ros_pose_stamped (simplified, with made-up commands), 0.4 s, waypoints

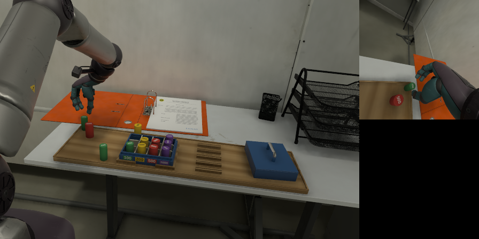R 737 37 98, 0 0 -100, 59 81 0, 33, tips 15 23 125, 24 71 126, 6 71 125, -10 40 66, -21 39 59. Base. Camera -205 -222 538, 90 -7 -44, -4 -100 8
pose: {position: {x: 0.7373, y: 0.0368, z: 0.0977}, orientation: {x: 0.311, y: 0.950, z: 0.001, w: 0.001}}
gripper: {position: 0.0331}
thumb: {thumb_x: 0.0151, thumb_y: 0.0227, thumb_z: 0.1246}
index: {index_x: 0.0243, index_y: 0.0707, index_z: 0.1256}
middle: {middle_x: 0.0059, middle_y: 0.0709, middle_z: 0.1254}
ring: {ring_x: -0.0097, ring_y: 0.0401, ring_z: 0.0657}
little: {little_x: -0.0210, little_y: 0.0392, little_z: 0.0594}
base: {forward: 0.0000, left: 0.0000, turn_left: 0.000}

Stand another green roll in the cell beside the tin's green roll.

pose: {position: {x: 0.7386, y: 0.0372, z: 0.0633}, orientation: {x: 0.311, y: 0.950, z: 0.001, w: 0.001}}
gripper: {position: 0.0335}
thumb: {thumb_x: 0.0153, thumb_y: 0.0224, thumb_z: 0.1246}
index: {index_x: 0.0243, index_y: 0.0713, index_z: 0.1256}
middle: {middle_x: 0.0059, middle_y: 0.0710, middle_z: 0.1253}
ring: {ring_x: -0.0098, ring_y: 0.0404, ring_z: 0.0649}
little: {little_x: -0.0216, little_y: 0.0393, little_z: 0.0589}
